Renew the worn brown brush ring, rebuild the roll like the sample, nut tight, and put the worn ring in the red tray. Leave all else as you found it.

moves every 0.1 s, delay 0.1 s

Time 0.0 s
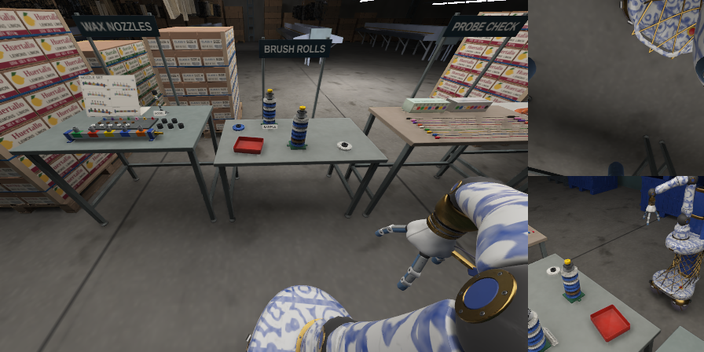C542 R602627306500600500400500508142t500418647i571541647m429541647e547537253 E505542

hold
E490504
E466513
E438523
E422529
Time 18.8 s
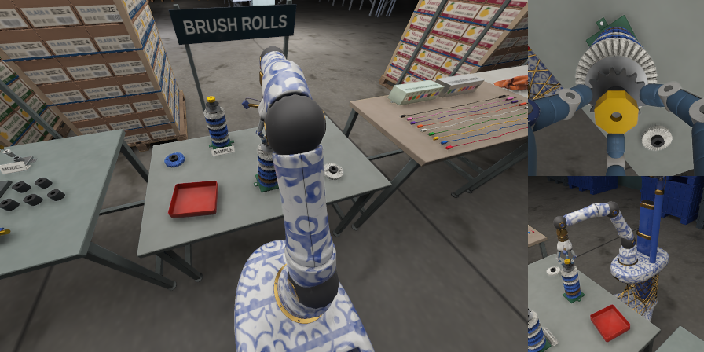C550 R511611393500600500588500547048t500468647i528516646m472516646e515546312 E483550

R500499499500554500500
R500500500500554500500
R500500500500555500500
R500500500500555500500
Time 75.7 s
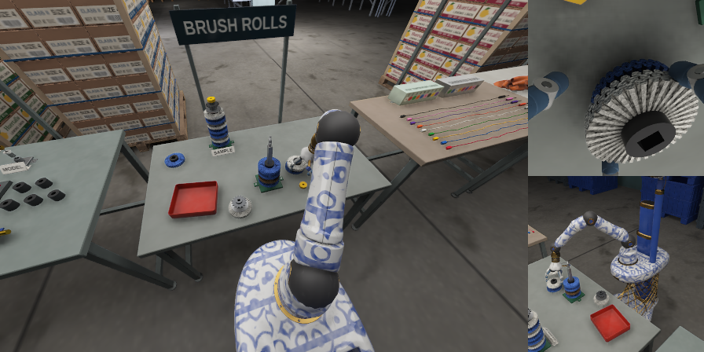C550 R555675412481596519431473567103t500446648i556524646m443525647e547566338 E483550

Rt500487500i498506502m502506502
Rt500482498i507511500m494510500
Rt500486498i509509499m492509499
Ri508509499m494508499
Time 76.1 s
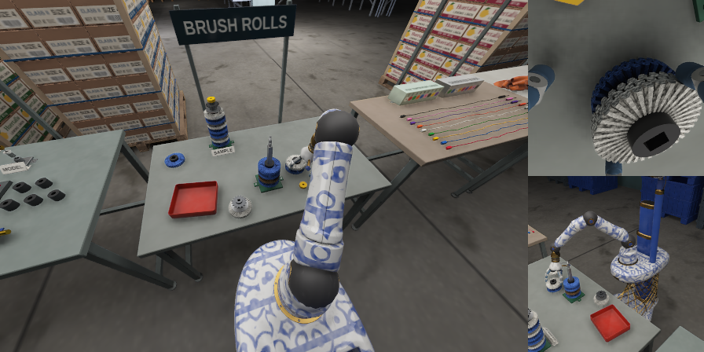C550 R555675412481596519432473568126t500428647i562534647m438534647e546566338 E483550

Ri503504499m498504499
R500498500i500501500m500501500
R500489500500500501500i499499500
R500478499501499501500
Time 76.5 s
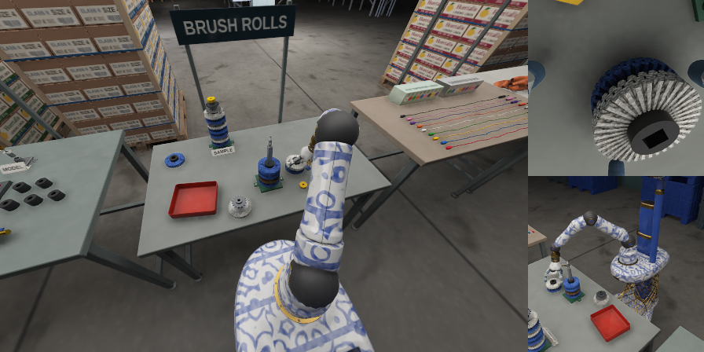C550 R555673412480596519432473568133t500426646i565537646m435538647e546565337 E483550

R499466498502498501500i499500500
R496458496502498502500
R491455491
R485456484501499501500
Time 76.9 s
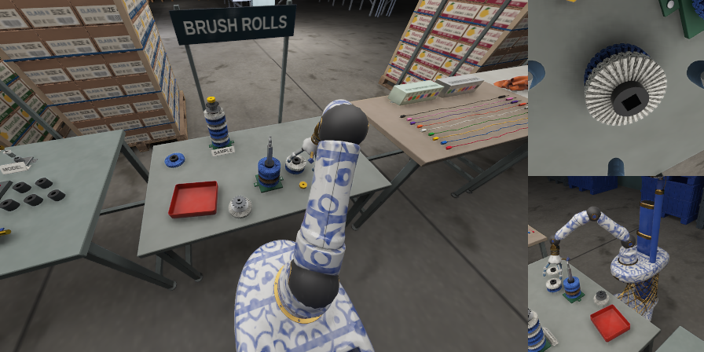C550 R553655410478595521431470566132t500426646i564537646m435537647e545556328 E483550

R476472474
R469487466
R465496463
R465500463
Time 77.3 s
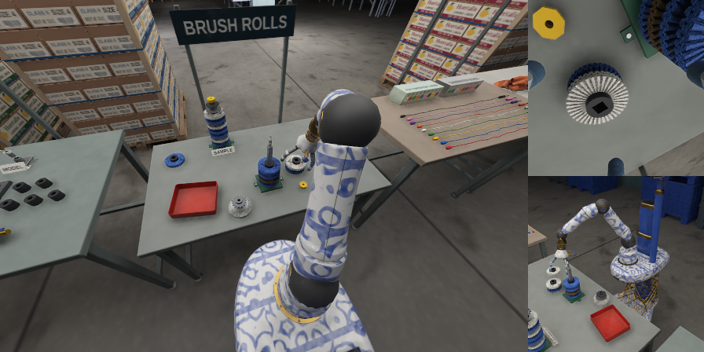C550 R540647396478595522431469565132t500426646i564537646m435537647e539545314 E483550

R463501464
R461501470
R462502488
R467506506
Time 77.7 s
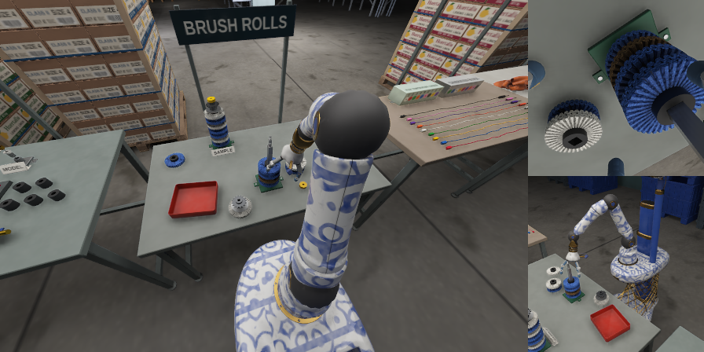C550 R524648385478595522431469565132t500426646i564537646m435537647e533541306 E483550

R480513510
R492516505
R499510501
R500503500
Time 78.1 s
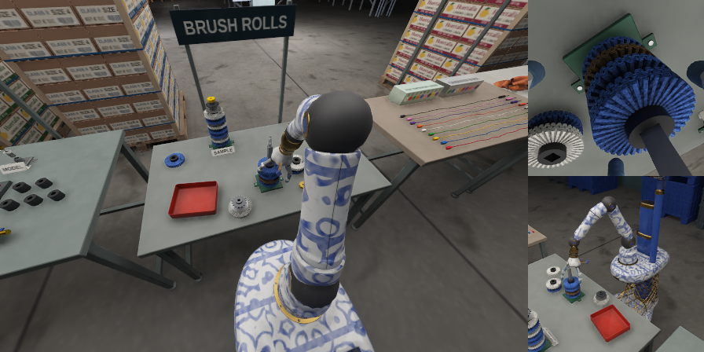C550 R518653387478595521431469565132t500426646i564537646m435537647e532543310 E483550

hold
hold
R500504500t500503500i497498500m502499500
R500507500t500508500i492495500m507496500
R500505500t500511500i489494500m510494500
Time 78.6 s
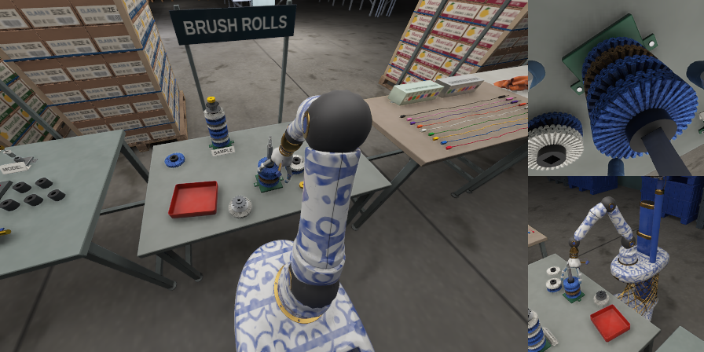C550 R518655387478595521431469565128t500428646i562536646m437537647e532543311 E483550

Rt500509500i490494500m510494500
Rt500507500i500501500m499501500
R501500500t500505500
Rt500495501i492497501m507497501
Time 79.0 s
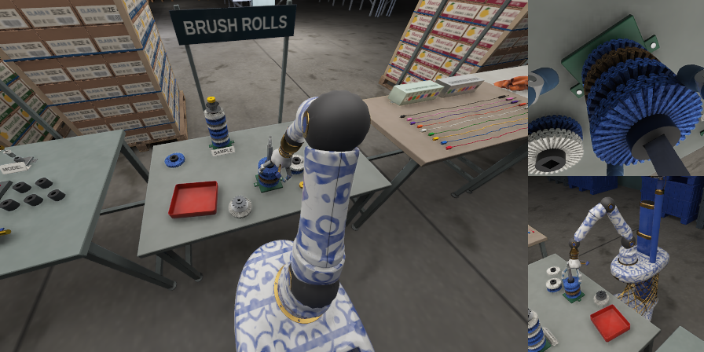C550 R518655387478595521431469565115t500440646i559533646m439534646e532544312 E483550

Rt500499501i485492501m515492501
Rt500506502i478488501m521488501
Rt500510501i478488501m521489501
hold
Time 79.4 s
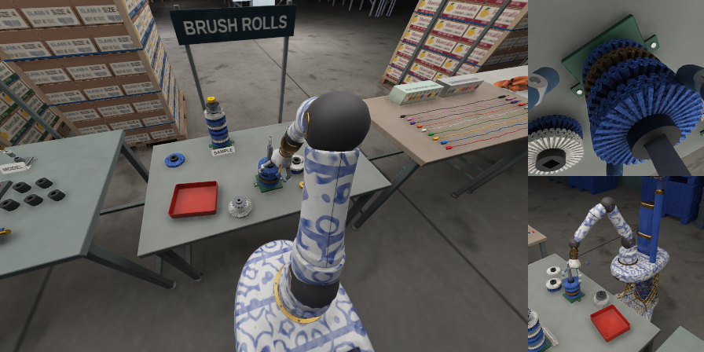C550 R518655388478595522431469565107t500443648i557530647m442530647e532544311 E483550

R501500499
R499495500502500503500
R498489502504500505500i479492500
R498480501
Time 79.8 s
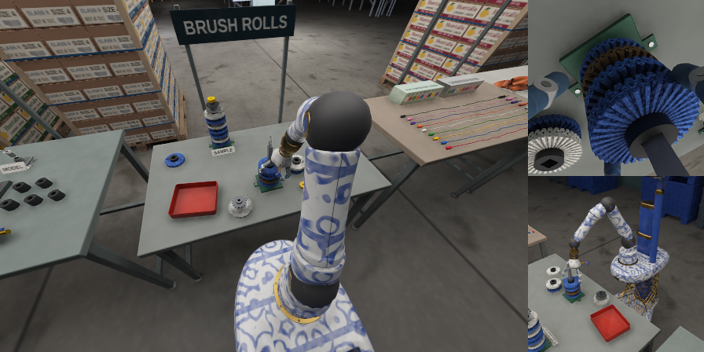C550 R517654388475594523432466564103t500446648i556526647m442527647e533543310 E483550

R499474501502500501500
R500467500501500501500
R500461500
R500459500
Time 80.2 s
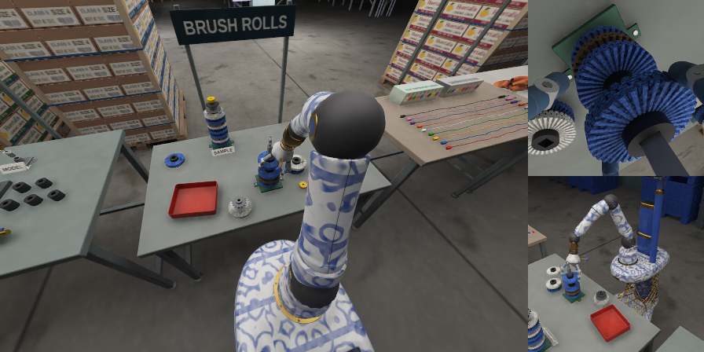C550 R517641388473593526433462564103t500446648i556525647m442526647e533539302 E483550

R500459500
R500458500
R500459500
R500460500
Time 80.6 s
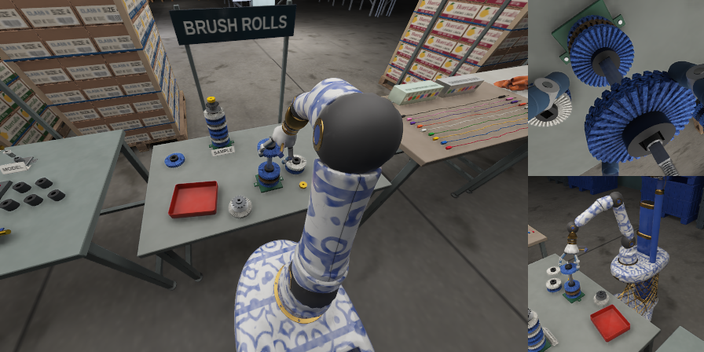C550 R517623388473593526433463564103t500446648i556525647m442526647e533537295 E483550

R500462501
R500469501
R500477500
R500488500
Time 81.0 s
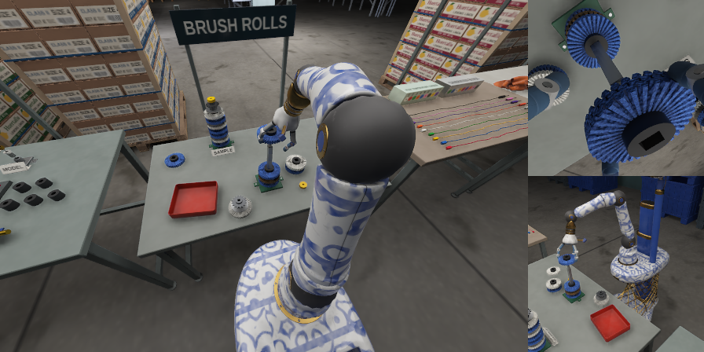C550 R517608388473593526433463564103t500446648i556524647m442526647e533536292 E483550

R499496500
hold
R500500500
R502500501
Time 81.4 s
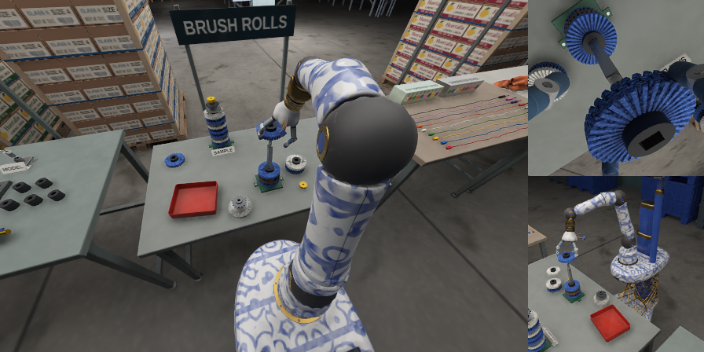C550 R517606388473593526432463564103t500446648i556524647m442526647e533536292 E483550

R511500507
R521500513
R533500521
R542500526
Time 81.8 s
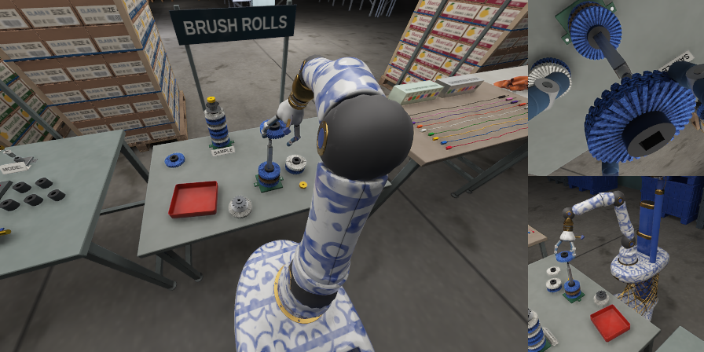C550 R523606392473593525432463563103t500446648i556524647m442526647e534538298 E483550

R545500528
R546502528
R544511527
R538523524
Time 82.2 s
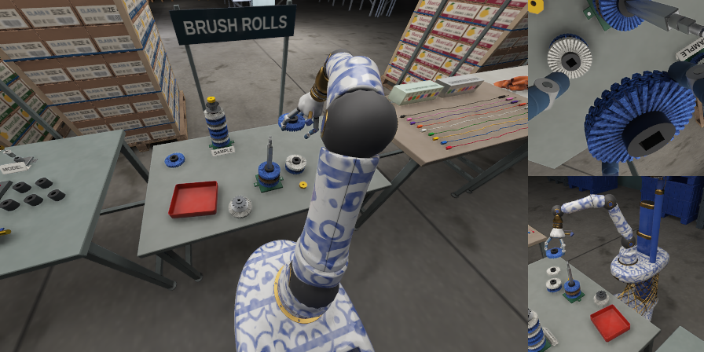C550 R543607405472593525432463564103t500446648i556524647m442526647e541544312 E483550

R528537518501501500500
R517547511
R509553505
R503554502
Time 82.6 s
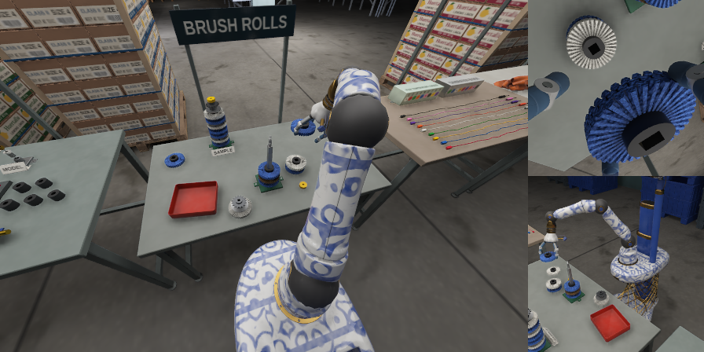C550 R554628412472593525433462564103t500446648i556524647m442526647e546551321 E483550

R500554500e501511513
R500554499
R500553499
R500551499
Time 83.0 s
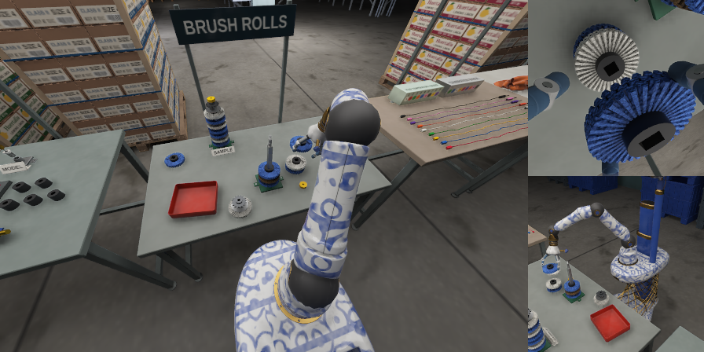C550 R555649412472593526433462564103t500446648i556524647m442526647e548556328 E483550

R500542500
R500531500
R499521499
R499512499
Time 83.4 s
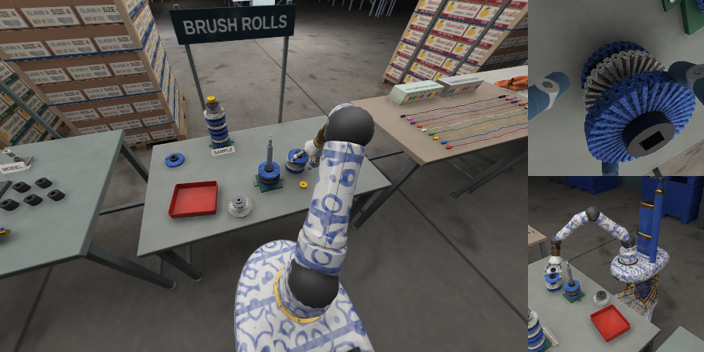C550 R554666412472593526433462564103t500446648i556524647m442526647e550562333 E483550

R500504500500501500500
hold
R500500500
hold
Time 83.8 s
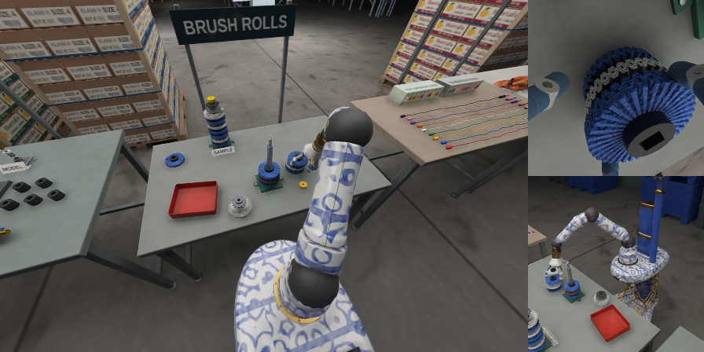C550 R554668412473593526433462564103t500446648i556524647m442526647e550562333 E483550

Rt500499500i480495500
R500499500499501500500t500495500i486499501m514499501
R500499500499502500500t500486499i499506501m503505501
R500499500t500482498i507511500m495510500
R500499500500501501500t500486498i508512499m492509499
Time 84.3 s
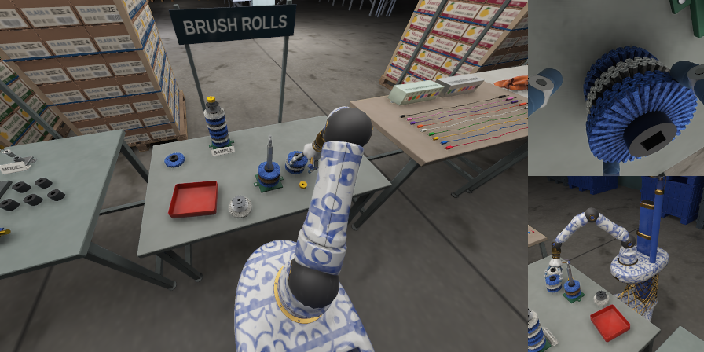C550 R554668412473593526434463566117t500433648i559530647m441531647e550562333 E483550

Ri508509499m493508499
R500500500500500500500i503504499m497503499
Rt500499500i500501500m500501500
R500498499i499499500
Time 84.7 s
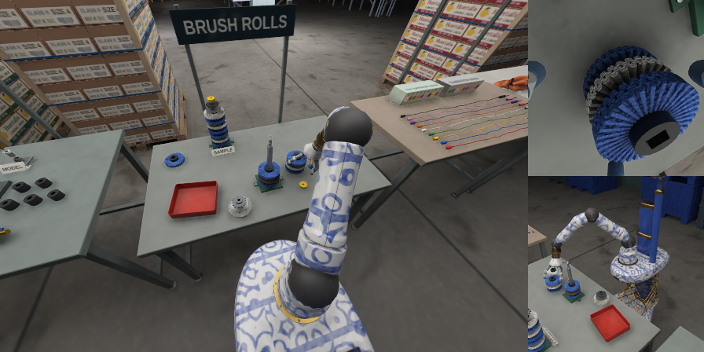C550 R554668412473593526435462566133t500426646i565538647m435537646e550562333 E483550

R500489499499499498500m501500500
R498479498498498497500
R491471491497498496500
R484469482497498496500
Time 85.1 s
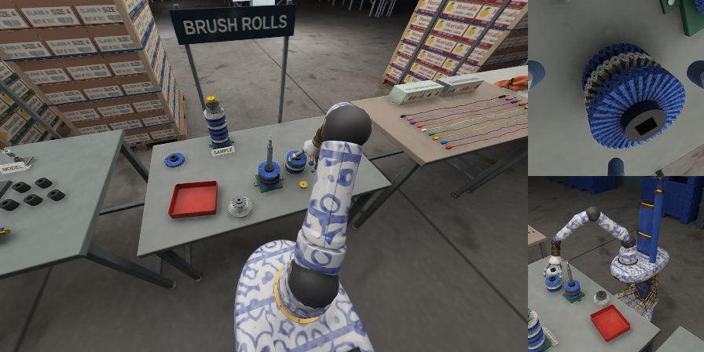C550 R553660410476594523432467566132t500426646i564537647m436537647e546558330 E483550

R474478472
R468491466
R465498463
R464500463
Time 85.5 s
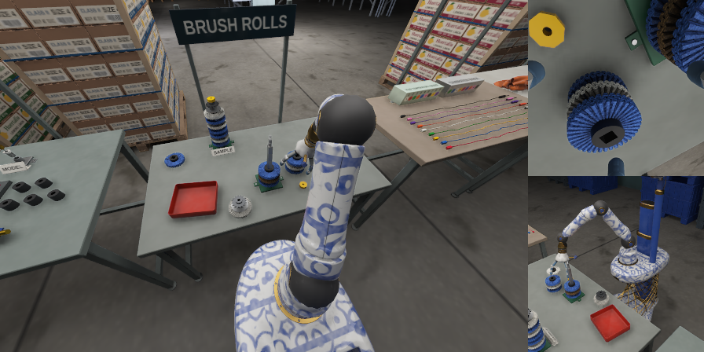C550 R540654396478595522431469565132t500426646i564537647m436537647e539547317 E483550

R463500465
R462501470
R463505489
R468509507
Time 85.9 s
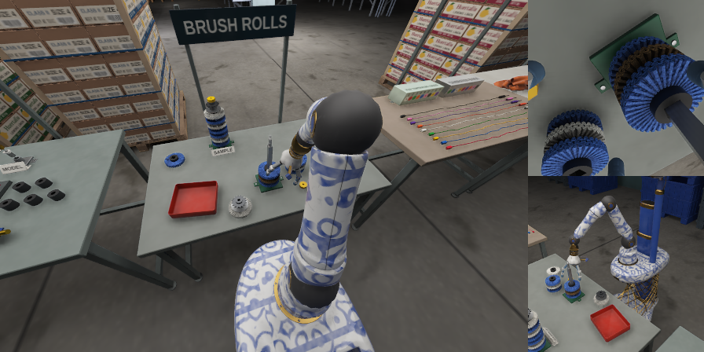C550 R521655385478595522431469565132t500426646i564537647m436537647e533542309 E483550

R481515510
R493516505
R499510501
R500504500
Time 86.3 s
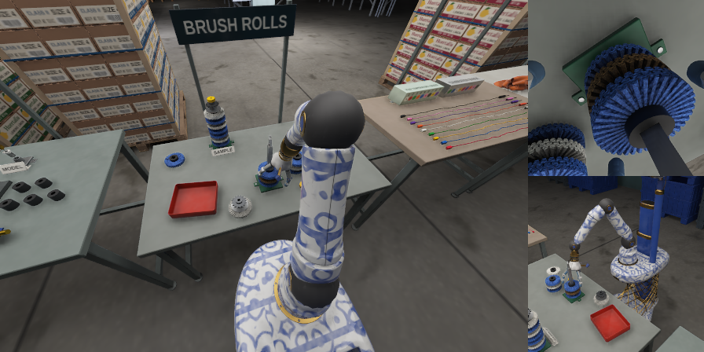C550 R518661387478595521431469565132t500426646i564537647m436537647e532545314 E483550

R500500500
hold
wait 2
R500504500t500506500i495497500m505497500
R500507500t500511500i490494500m510494500
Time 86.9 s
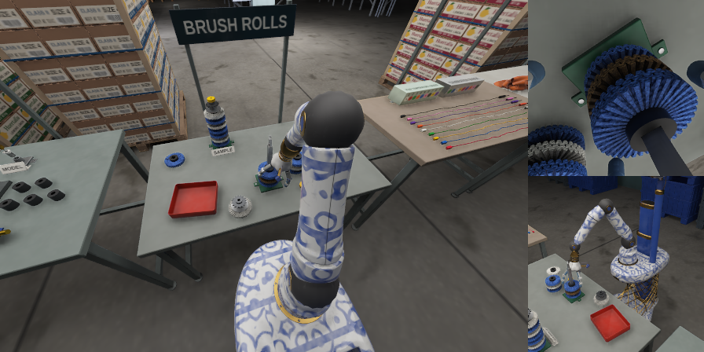C550 R518661387477595521431469565129t500427646i563536647m437536647e532545315 E483550

R500505500t500511500i490494500m510494500
Rt500508500i500501500m500499500
Rt500505500i501502500m499501500
Rt500495501i496498501m505499501
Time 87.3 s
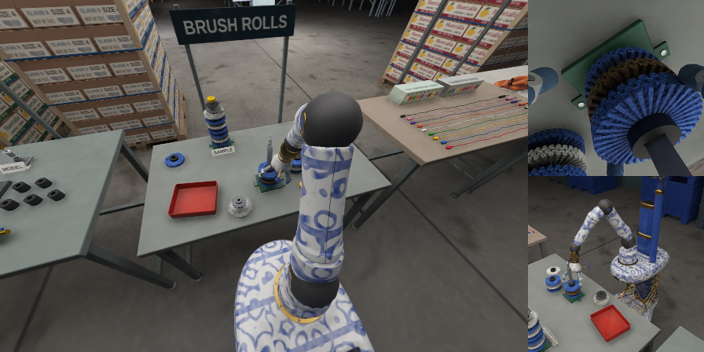C550 R518663387477595521431469565116t500439646i559534646m441533646e532546316 E483550

Rt500497501i489493501m512494501
Rt500504501i482490501m518490501
Rt500510501i478488501m522488501
Rt500509501
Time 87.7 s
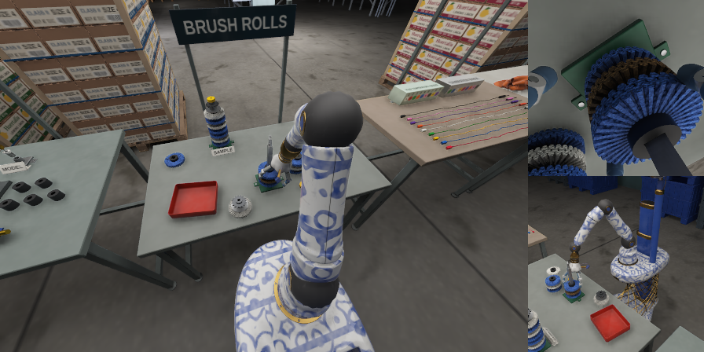C550 R518663387477595521431469565111t500439648i557531646m443531646e532546316 E483550

R501501499
R501500499
R499495501502500502500
R497488502504500505500
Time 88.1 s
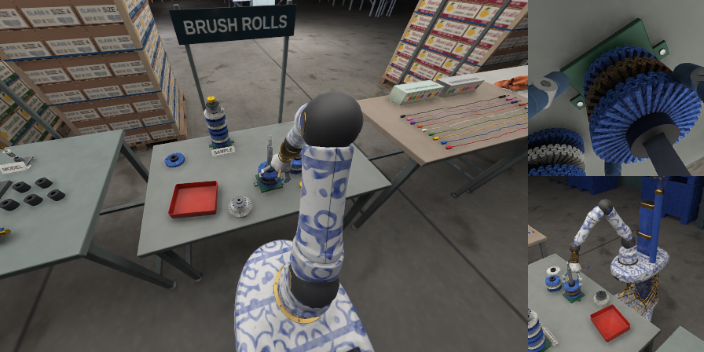C550 R518662388477595522431468565104t500446649i557528647m443528647e533546315 E483550

R498476501504500504500
R499466500
R499460500
R500457500
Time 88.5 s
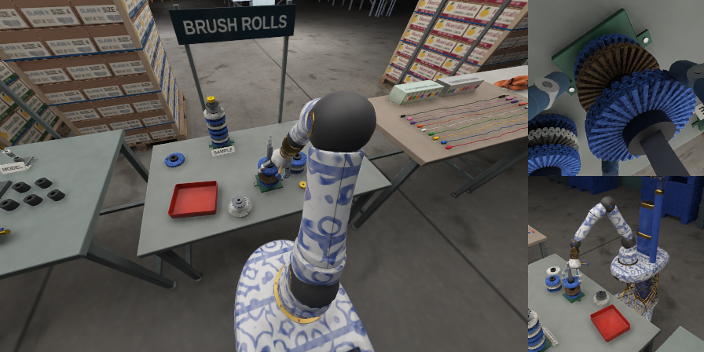C550 R517648388473593526433463564102t500446649i557525647m443525647e533541307 E483550

R500455500
R500453500
R500454500
R500454500
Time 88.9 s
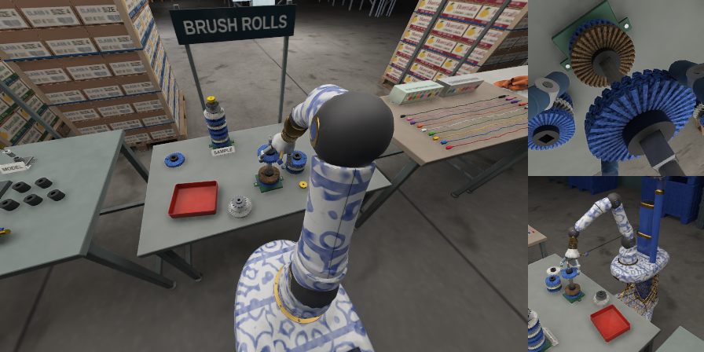C550 R517628388473593526433463564102t500446649i557525647m443525647e532538297 E483550

R500455500
R500456500
R500463501
R500473501
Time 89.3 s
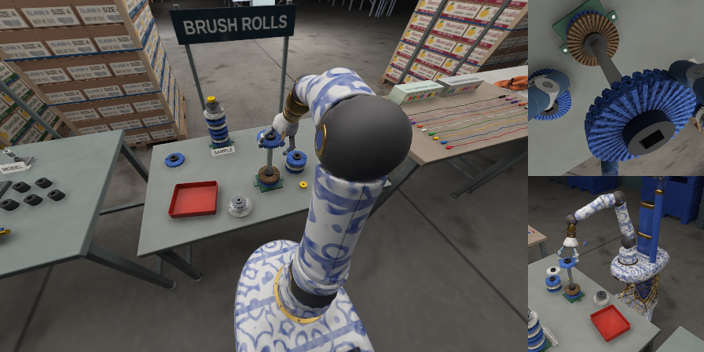C550 R517611388473593526433463564102t500446649i557524647m443525647e532536292 E483550

R500485500
hold
hold
hold
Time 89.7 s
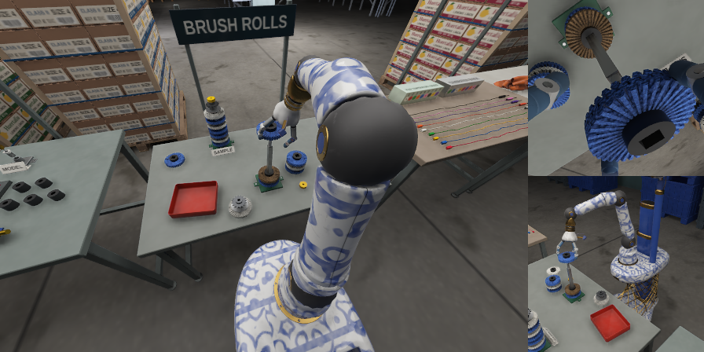C550 R517606388473593526432463564102t500446649i557524647m443525647e532536291 E483550

hold
R510500506
R521500513
R531500520
R538500524
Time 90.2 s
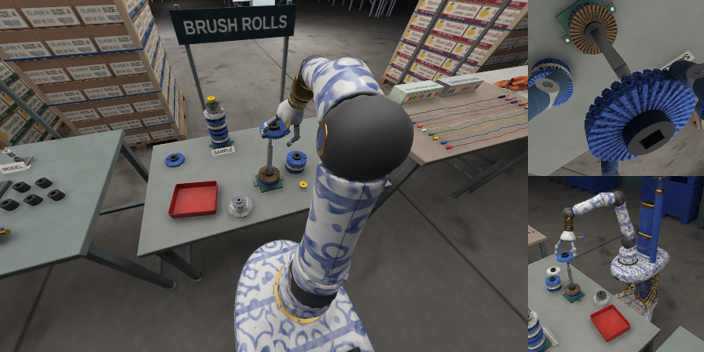C550 R523606392473593526432463564102t500446649i557524647m443525647e534538297 E483550

R542500527
R543501527
R543506526
R540514525
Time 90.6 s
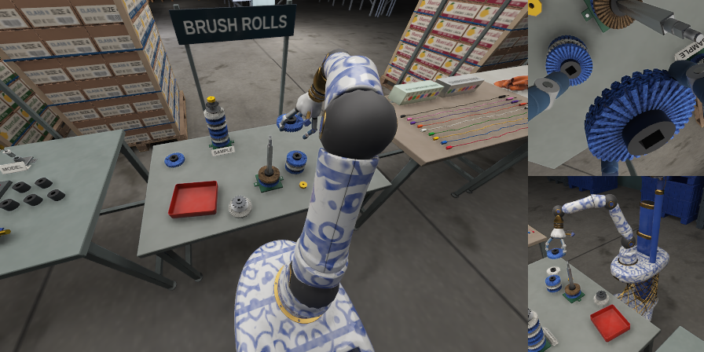C550 R541606404473593525432463564102t500446649i557524647m443525647e540544311 E483550

R530528519
R521540513e507513520
R513547508
R506550504
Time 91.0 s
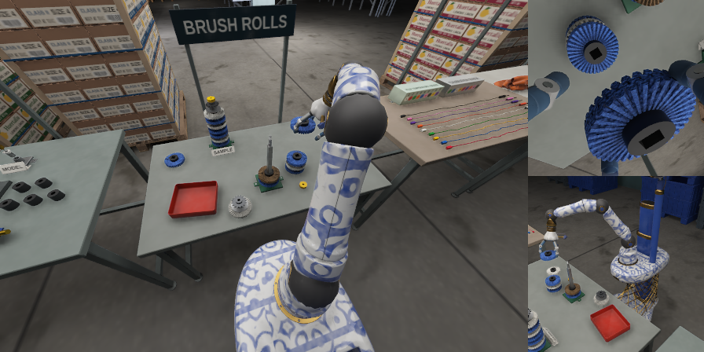C550 R554623412473593525432463564102t500446649i557524647m443525647e544550321 E483550

R502550501
R500551500
R500549499500500500500
R500546499
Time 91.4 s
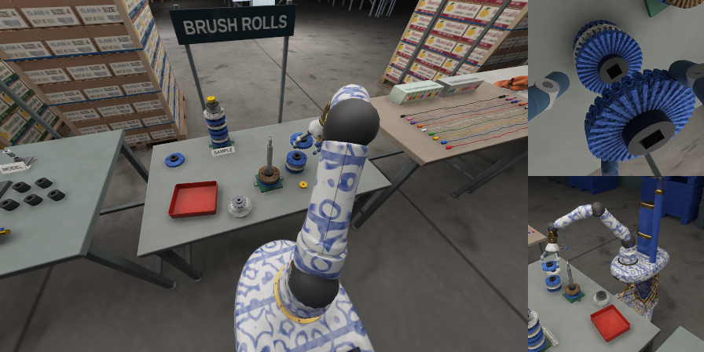C550 R555643412473593526432463564102t500446649i557524647m443525647e546555326 E483550

R500537500
R500527499
R500517499
R500510500
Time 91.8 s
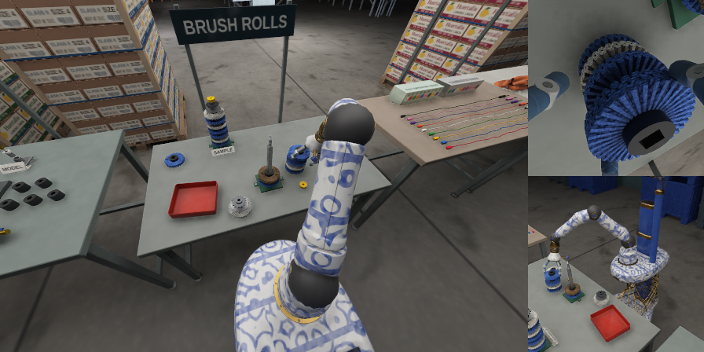C550 R555658412472593525432463563102t500446649i557524647m443524647e548559330 E483550

R500505500
hold
hold
hold
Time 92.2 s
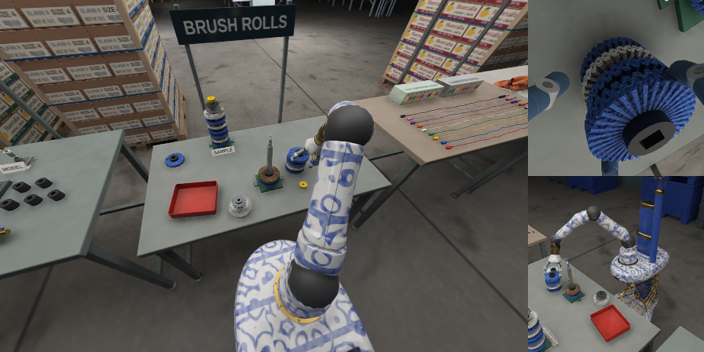C550 R555660412473593526432462563102t500446649i557525647m443525647e548559331 E483550

R500499500500501500500t500498500i484495501m516494501
R500499500499503501500t500491499i494500501m506500501
Rt500483498i505507500m495507500
Rt500483498i509510499m491510499
Ri509510499m491510499
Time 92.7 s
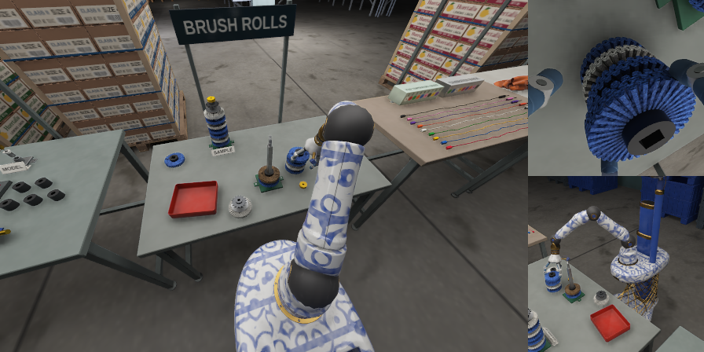C550 R555660412472593526435462566121t500431647i561530647m439530647e548559331 E483550

Ri504508499m496508499
Ri500504500m500504500
R499498500
R498489498499499497500i499500500
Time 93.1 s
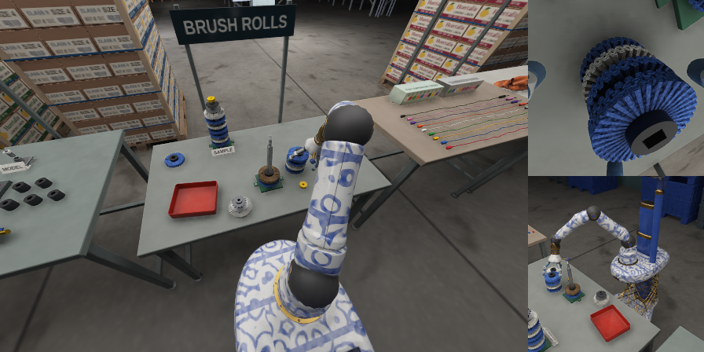C550 R555660412472593526435462566133t500426646i565537647m435537647e548559331 E483550

R495480494497498495500m501500500
R485478484497498496500
R475482473498499498500
R467489465
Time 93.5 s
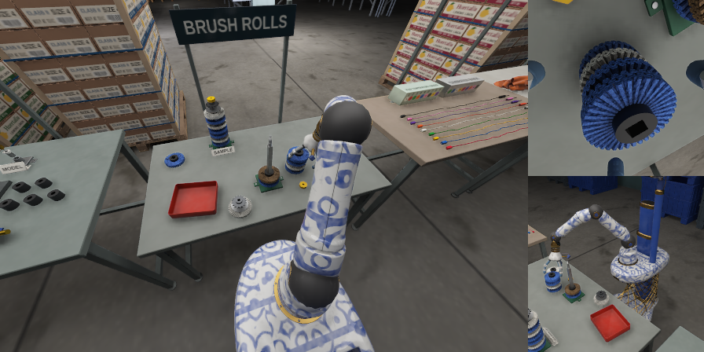C550 R550652407477595522431468565132t500426646i564537647m436537647e542552323 E483550

R464497462
R463500461499499500500
R463502463
R462510471499500500500
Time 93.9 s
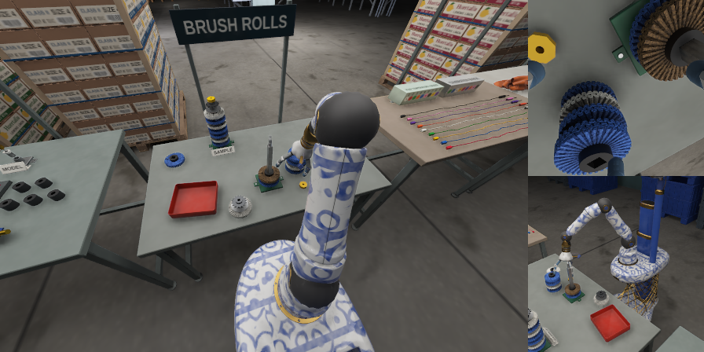C550 R534651390477595522431468565132t500426646i564537647m436537647e535543310 E483550

R463520483
R469529499
R479532510
R490528510
